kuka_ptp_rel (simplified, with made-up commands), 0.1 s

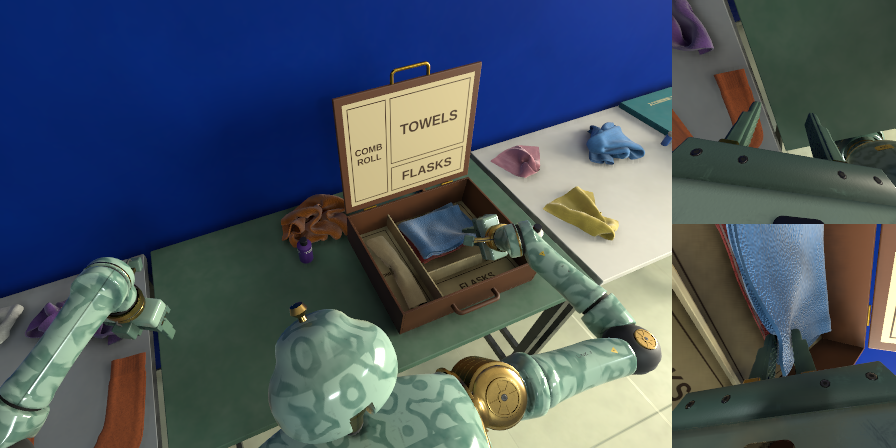R joints 139 104 -118 113 -121 59 -92, 529 -526 65, 70 0 -72, 72 -1 70, 20. L joints 126 60 -80 110 154 -136 74, 503 297 193, 9 0 -100, -49 -87 -5, 59. Torso joints 157. Base. Camera 17 48 924, 62 -22 -75, -38 -93 -5

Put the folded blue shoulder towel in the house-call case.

R: PTP_REL {A1 0.00, A2 -0.07, A3 0.01, A4 -0.06, A5 0.03, A6 0.01, A7 0.00}
R: GRIP(13.4)
